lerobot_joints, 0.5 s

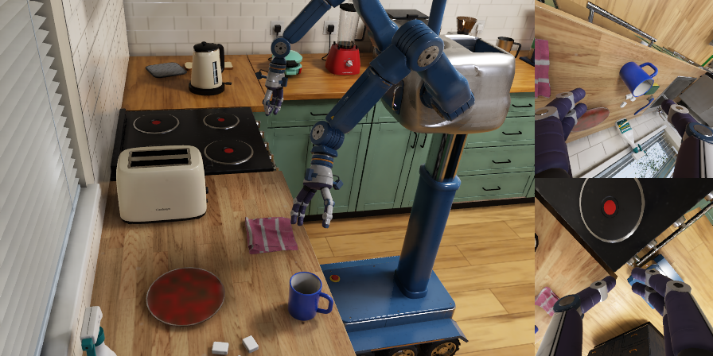R joints 147 -5 105 20 -35 117, 559 -170 189, 13 13 -98, -63 -76 -18, 21, tips 0 -20 145, 12 18 147, -12 18 146. L joints 140 22 108 -99 -45 -6, 574 463 166, 29 61 -74, -37 78 50, 106, tips 0 62 146, 12 -61 147, -12 -61 147. Torso joints 840. Camera 908 1398 931, -18 -82 -54, -98 19 5
{"right_j1.pos": 147.5, "right_j2.pos": -5.3, "right_j3.pos": 105.2, "right_j4.pos": 20.2, "right_j5.pos": -34.8, "right_j6.pos": 117.1, "right_grip.pos": 17, "right_thumb_x.pos": 0.0, "right_thumb_y.pos": -19.8, "right_thumb_z.pos": 145.2, "right_index_x.pos": 11.5, "right_index_y.pos": 18.5, "right_index_z.pos": 147.0, "right_middle_x.pos": -11.5, "right_middle_y.pos": 18.2, "right_middle_z.pos": 146.4, "left_j1.pos": 139.6, "left_j2.pos": 21.9, "left_j3.pos": 107.7, "left_j4.pos": -98.8, "left_j5.pos": -45.3, "left_j6.pos": -6.1, "left_grip.pos": 84, "left_thumb_x.pos": 0.0, "left_thumb_y.pos": 62.0, "left_thumb_z.pos": 145.8, "left_index_x.pos": 11.5, "left_index_y.pos": -60.7, "left_index_z.pos": 146.7, "left_middle_x.pos": -11.5, "left_middle_y.pos": -60.6, "left_middle_z.pos": 146.6, "t1.pos": 839.6}

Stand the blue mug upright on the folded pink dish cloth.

{"right_j1.pos": 147.4, "right_j2.pos": -5.3, "right_j3.pos": 105.2, "right_j4.pos": 20.2, "right_j5.pos": -34.8, "right_j6.pos": 117.2, "right_grip.pos": 17, "right_thumb_x.pos": 0.0, "right_thumb_y.pos": -19.6, "right_thumb_z.pos": 145.2, "right_index_x.pos": 11.5, "right_index_y.pos": 18.1, "right_index_z.pos": 146.9, "right_middle_x.pos": -11.5, "right_middle_y.pos": 19.1, "right_middle_z.pos": 146.3, "left_j1.pos": 148.1, "left_j2.pos": 43.5, "left_j3.pos": 96.2, "left_j4.pos": -76.4, "left_j5.pos": -40.7, "left_j6.pos": -46.9, "left_grip.pos": 84, "left_thumb_x.pos": 0.0, "left_thumb_y.pos": 62.1, "left_thumb_z.pos": 145.7, "left_index_x.pos": 11.5, "left_index_y.pos": -61.1, "left_index_z.pos": 146.6, "left_middle_x.pos": -11.5, "left_middle_y.pos": -60.9, "left_middle_z.pos": 146.6, "t1.pos": 839.6}
